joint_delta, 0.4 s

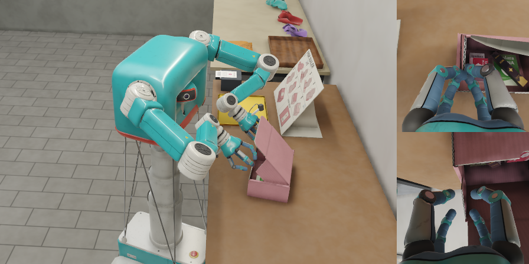R joints 71 44 -89 137 16 -97 65, 418 -128 152, 79 5 -61, 42 69 60, 39, tips 0 -26 123, 26 0 123, 0 26 123, -26 0 123. L joints 73 30 -90 126 -159 106 75, 421 91 132, 78 8 -62, 54 -60 60, 4, tips 0 10 122, 0 0 114, 0 -7 124, -10 0 122. Torso joints 466. Base. Camera 707 -1413 1174, -30 77 -56, 93 37 2

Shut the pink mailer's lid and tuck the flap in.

R502651545561571620501499t500500500i500500500m500500500r500500500 L499500500499500498501496t500497498i504497503m498518488r507496496
